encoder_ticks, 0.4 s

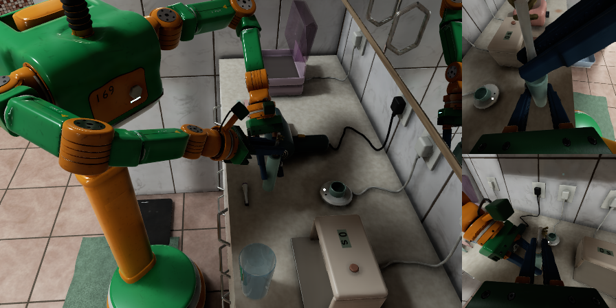R joints 96 -1 -119 90 6 -16 -74, 390 209 198, 31 83 -47, 91 -39 -9, 10. L joints 70 85 -103 121 -122 19 18, 387 207 109, 57 -41 -71, -56 -83 3, 30. Torso joints 891. Camera 718 -309 779, -47 53 -71, 75 66 -1
3144,2037,691,3076,2115,1863,1206,10,2845,3016,874,3424,655,2260,2251,30,891

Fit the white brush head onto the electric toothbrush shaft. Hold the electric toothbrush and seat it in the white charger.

3139,2037,691,3075,2112,1863,1205,30,2844,3014,873,3423,655,2263,2253,0,891
